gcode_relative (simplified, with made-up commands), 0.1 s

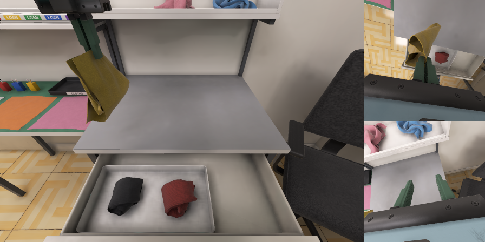R 690 -230 574, 71 0 -71, 0 -100 0, 50. L 589 195 414, -1 -1 -100, 0 -100 1, 4. Base. Head 0 42. Camera 242 0 522, 74 0 -67, 0 -100 0

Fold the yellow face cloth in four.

T2 G91 G1 X0.6 Y-0.1 Z0.4 A0.6 B0.0 C0.0 S6.5
